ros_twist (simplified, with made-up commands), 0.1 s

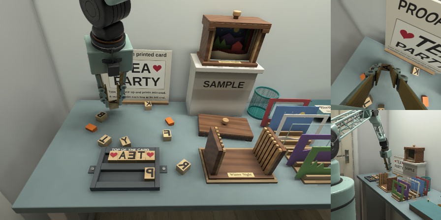R 771 -774 80, 11 -27 -96, -94 -34 -2, 33. Camera 618 -189 471, -6 -80 -60, -100 4 5

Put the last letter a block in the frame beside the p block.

twist: {linear: {x: -0.054, y: 0.153, z: 0.008}, angular: {x: -0.01, y: -0.02, z: -1.00}}
gripper: {position: 0.000}
